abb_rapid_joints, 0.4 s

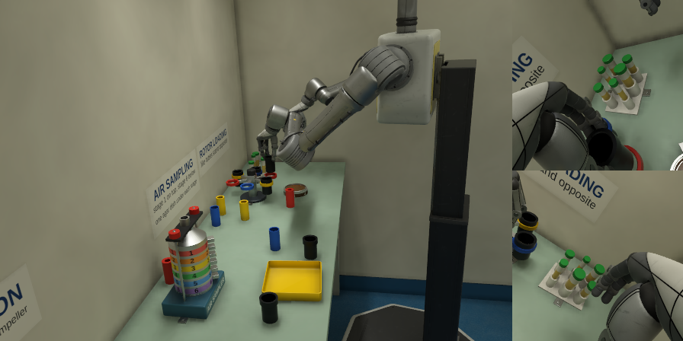R joints 31 72 -53 118 36 -52 57, 599 -351 1052, -1 0 -100, 99 15 -1, 64, tips 12 11 134, 26 91 136, 7 91 136, -11 43 71. L joints 44 10 -58 89 20 -71 41, 629 -111 1001, -1 0 -100, -85 53 1, 42, tips 14 -21 134, 26 -79 135, 6 -79 135, -11 -47 60. Torso joints 925. Base. Camera -153 1537 1589, 43 -84 -33, -90 -44 -8
T_ROB_R: MoveAbsJ [30.7,72.0,-53.3,118.2,35.8,-52.3,56.6], vmax, fine, tool0;
T_ROB_R: g_MoveTo 63.6;
T_ROB_R: Set_thumb [12.1,10.9,134.0];
T_ROB_R: Set_index [25.9,90.8,135.7];
T_ROB_R: Set_middle [6.8,90.8,135.5];
T_ROB_R: Set_ring [-10.7,43.4,71.4];
T_ROB_L: MoveAbsJ [44.4,10.0,-57.8,89.0,19.9,-71.3,41.3], vmax, fine, tool0;
T_ROB_L: g_MoveTo 42.4;
T_ROB_L: Set_thumb [13.7,-20.8,133.7];
T_ROB_L: Set_index [25.9,-79.4,135.4];
T_ROB_L: Set_middle [6.2,-79.4,135.1];
T_ROB_L: Set_ring [-10.7,-46.8,60.3];
Set_torso [925.0];
Set_base [0.0,0.0,0.0];

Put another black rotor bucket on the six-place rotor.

T_ROB_R: MoveAbsJ [30.7,72.0,-53.3,118.1,35.8,-52.3,56.6], vmax, fine, tool0;
T_ROB_R: g_MoveTo 63.5;
T_ROB_R: Set_thumb [12.3,11.3,134.0];
T_ROB_R: Set_index [25.9,90.4,135.7];
T_ROB_R: Set_middle [6.8,90.9,135.6];
T_ROB_R: Set_ring [-10.9,43.4,70.6];
T_ROB_L: MoveAbsJ [43.9,9.9,-58.0,87.9,19.2,-69.6,41.2], vmax, fine, tool0;
T_ROB_L: g_MoveTo 27.8;
T_ROB_L: Set_thumb [13.7,-39.8,129.7];
T_ROB_L: Set_index [24.7,-68.9,133.5];
T_ROB_L: Set_middle [6.0,-69.8,132.3];
T_ROB_L: Set_ring [-10.6,-46.1,60.6];
